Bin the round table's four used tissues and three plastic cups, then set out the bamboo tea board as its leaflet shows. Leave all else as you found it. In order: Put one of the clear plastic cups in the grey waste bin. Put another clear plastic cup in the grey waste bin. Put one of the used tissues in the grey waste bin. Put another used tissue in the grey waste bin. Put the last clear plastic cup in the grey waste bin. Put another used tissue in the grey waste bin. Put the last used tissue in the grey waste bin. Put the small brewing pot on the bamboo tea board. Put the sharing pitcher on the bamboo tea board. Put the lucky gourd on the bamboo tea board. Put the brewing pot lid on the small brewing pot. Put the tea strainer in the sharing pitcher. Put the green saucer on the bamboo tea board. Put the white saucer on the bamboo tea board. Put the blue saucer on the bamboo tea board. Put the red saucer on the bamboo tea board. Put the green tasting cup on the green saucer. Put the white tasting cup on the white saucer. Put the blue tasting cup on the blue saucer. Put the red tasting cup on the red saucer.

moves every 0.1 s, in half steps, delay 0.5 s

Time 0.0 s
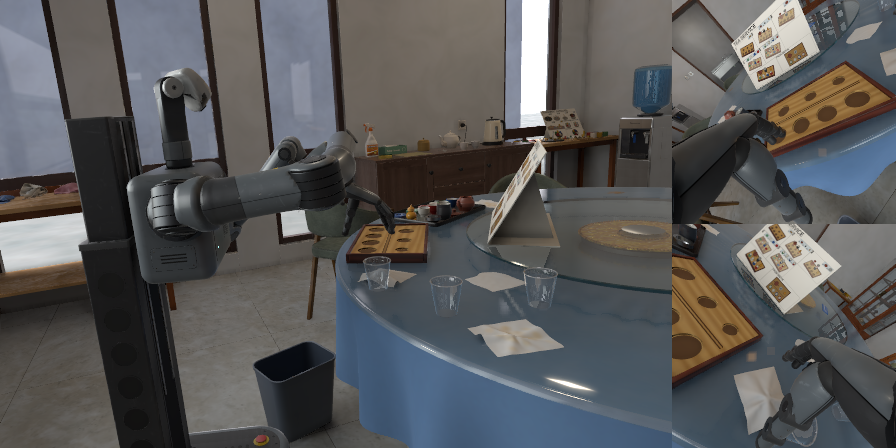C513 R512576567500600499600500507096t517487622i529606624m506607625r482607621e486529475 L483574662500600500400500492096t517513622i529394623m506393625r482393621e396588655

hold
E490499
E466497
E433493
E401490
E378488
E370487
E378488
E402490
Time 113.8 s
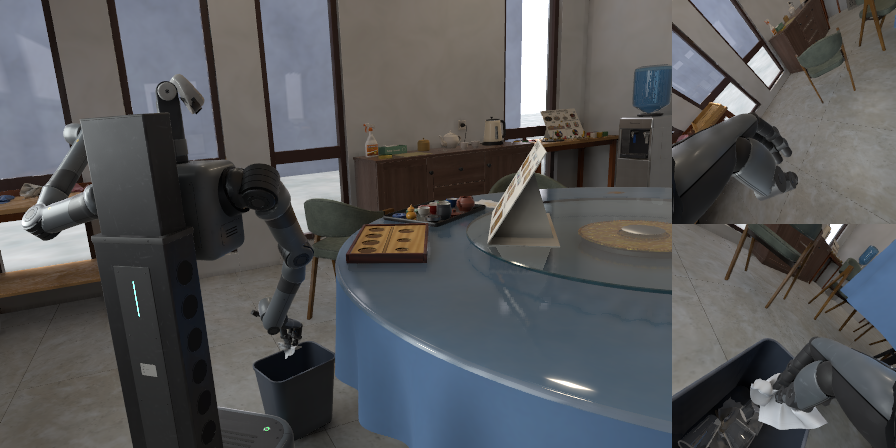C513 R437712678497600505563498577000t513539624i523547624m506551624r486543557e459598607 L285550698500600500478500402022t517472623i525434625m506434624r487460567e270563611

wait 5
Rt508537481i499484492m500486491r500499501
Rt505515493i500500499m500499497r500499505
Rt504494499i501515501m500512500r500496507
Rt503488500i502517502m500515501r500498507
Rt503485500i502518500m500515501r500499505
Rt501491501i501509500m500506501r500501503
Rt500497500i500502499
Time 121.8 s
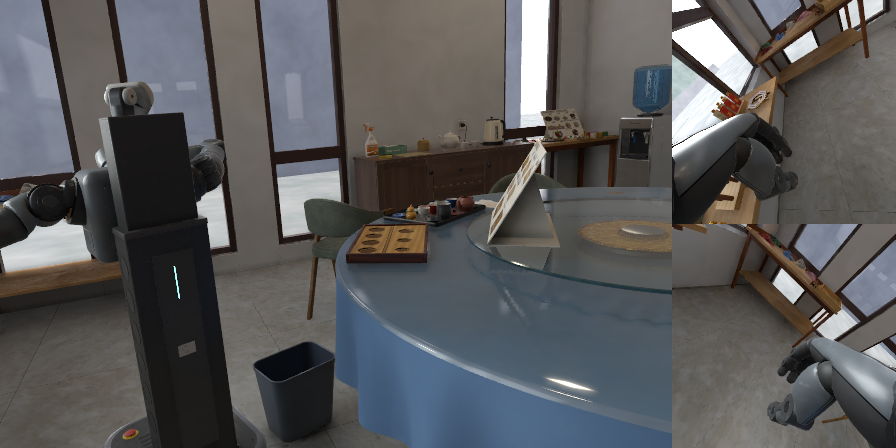C513 R283573690500600500449500586039t517519623i526575624m506575625r487540567e381527704 L192551570501600500571499429022t517472623i525434625m506434624r487460567e258563510

B520499479
B523499475
R502500501 L500500502 B527499471
B531499467
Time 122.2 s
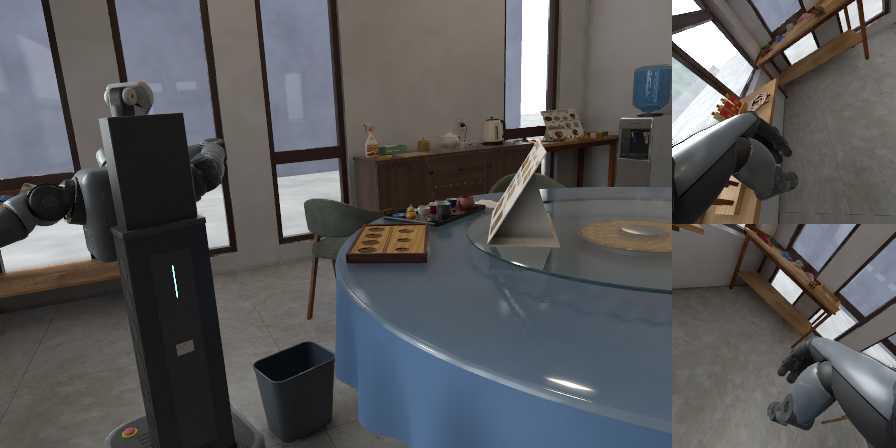C513 R284573693500600500451500587039t517519623i526575624m506575625r487540567e382527706 L190550575500600500569500428022t517472623i525434625m506434624r487460567e255564515

L499500504 B535498463
R501500502500502500500 B538498458
B541498456
B544498454
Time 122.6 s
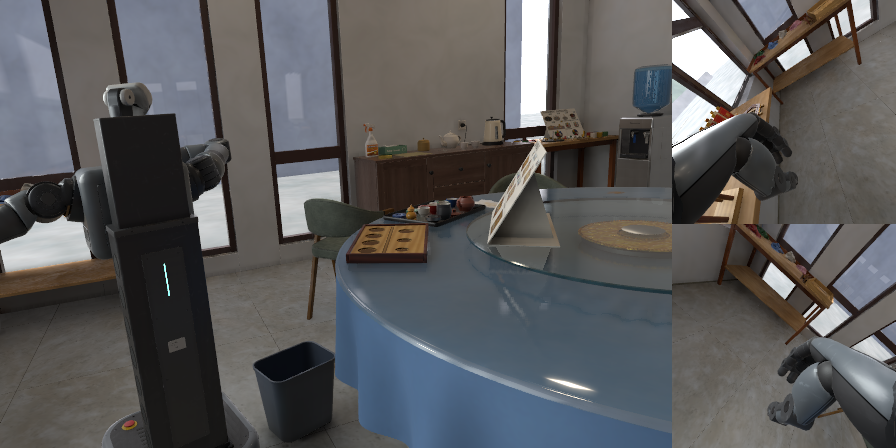C513 R287573707500600500458500591039t517519623i526575624m506575625r487540567e386527712 L185550596500600500564500423022t517472623i525434625m506434624r487460567e244563531

L501500502 B548497449
B550497445
B553497443
B556496440
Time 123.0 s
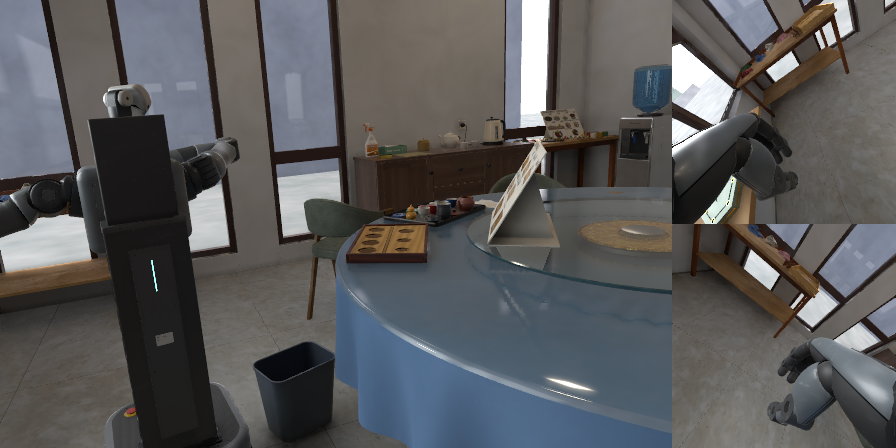C513 R294573729500600500471500596039t517519623i526575624m506575625r487540567e393527721 L178550632500600500553500415022t517472623i525434625m506434624r487460567e229563560

B559496436
B561496434
B563496433
B565495430
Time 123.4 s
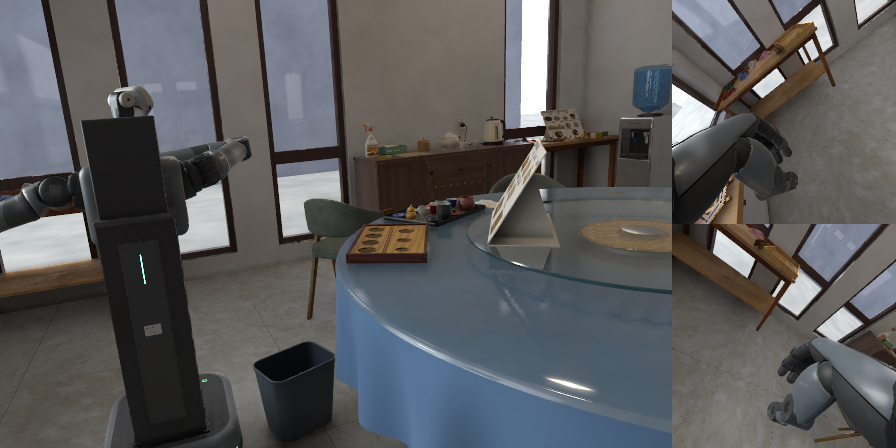C513 R308573756500600500487500599039t517519623i526575624m506575625r487540567e403527732 L177550680500600500538500408022t517472623i525434625m506434624r487460567e215563600

L503498500 B568495427
B569495426
R503502502 B570495425
R503500500 B571494423
